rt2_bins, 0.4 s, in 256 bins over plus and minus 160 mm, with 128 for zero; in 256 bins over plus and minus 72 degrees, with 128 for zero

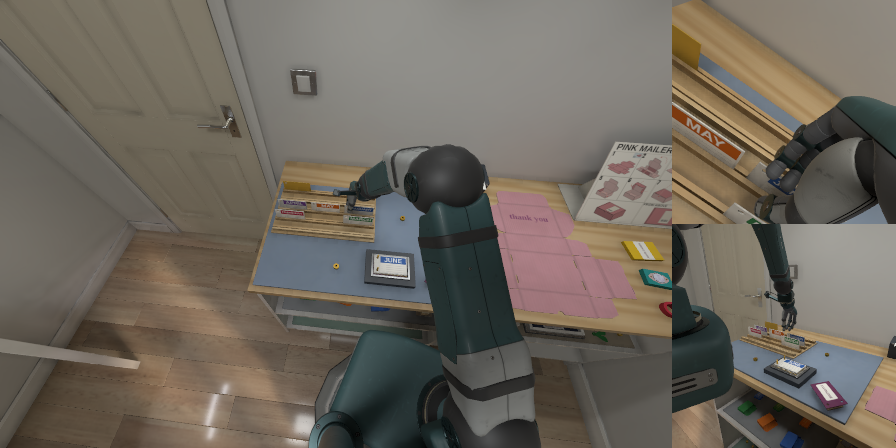R 528 407 117, -20 14 -97, 93 35 -14, 15, tips 15 31 125, 22 62 125, 4 62 125. Base. Head 26 57. Camera 2 204 875, 48 24 -84, 44 -90 0

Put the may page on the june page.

0 136 169 117 136 118 133 214 128 128 128 128 128 128 128 128 128 128 128 128 128 128
